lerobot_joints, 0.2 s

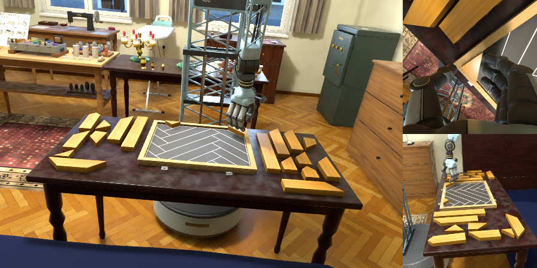R joints -12 76 9 128 8 -20 47, 371 161 75, -10 8 -99, 75 -65 -13, 58, tips 0 -42 176, 30 40 178, 0 40 178, -30 40 178. Torso joints 828. Camera 1653 -26 612, -90 0 -43, -4 100 8
{"j1.pos": -12.2, "j2.pos": 76.2, "j3.pos": 8.8, "j4.pos": 127.6, "j5.pos": 8.5, "j6.pos": -19.9, "j7.pos": 47.4, "grip.pos": 38, "thumb_x.pos": 0.0, "thumb_y.pos": -41.7, "thumb_z.pos": 175.8, "index_x.pos": 30.3, "index_y.pos": 39.6, "index_z.pos": 178.3, "middle_x.pos": 0.0, "middle_y.pos": 39.9, "middle_z.pos": 178.3, "ring_x.pos": -30.3, "ring_y.pos": 39.6, "ring_z.pos": 177.9, "t1.pos": 828.3}

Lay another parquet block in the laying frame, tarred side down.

{"j1.pos": -18.3, "j2.pos": 72.8, "j3.pos": 6.1, "j4.pos": 124.4, "j5.pos": 6.2, "j6.pos": -12.8, "j7.pos": 42.8, "grip.pos": 49, "thumb_x.pos": 0.0, "thumb_y.pos": -51.9, "thumb_z.pos": 175.8, "index_x.pos": 30.3, "index_y.pos": 49.3, "index_z.pos": 178.3, "middle_x.pos": 0.0, "middle_y.pos": 49.0, "middle_z.pos": 178.3, "ring_x.pos": -30.3, "ring_y.pos": 49.4, "ring_z.pos": 177.9, "t1.pos": 828.3}
